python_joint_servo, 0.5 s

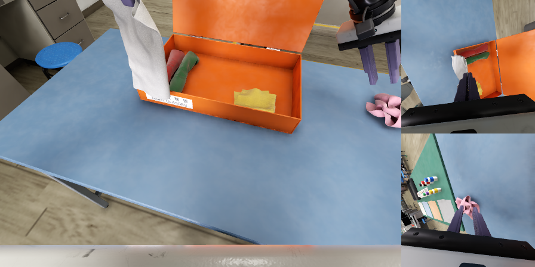R joints 112 33 -129 64 -92 102 -118, 531 -466 151, -21 -62 -76, 58 54 -60, 28. L joints 107 30 -70 84 -89 101 122, 548 132 323, 34 -14 -93, 86 -36 36, 3. Torso joints 301. Base. Head 0 55. Camera 142 0 459, 57 0 -82, 0 -100 0
right.servo_j([1.952, 0.568, -2.260, 1.113, -1.599, 1.783, -2.051])
right.gripper.move(0.028)
left.servo_j([1.870, 0.532, -1.225, 1.461, -1.559, 1.771, 2.127])
left.gripper.move(0.003)
torso.move(0.301)
base.move(0.000, 0.000, 0.000)
head.move(-0.001, 0.959)

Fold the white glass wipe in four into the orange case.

right.servo_j([1.876, 0.507, -2.316, 1.021, -1.671, 1.755, -2.263])
left.servo_j([1.898, 0.292, -1.269, 1.255, -1.621, 1.732, 2.214])
left.gripper.move(0.005)
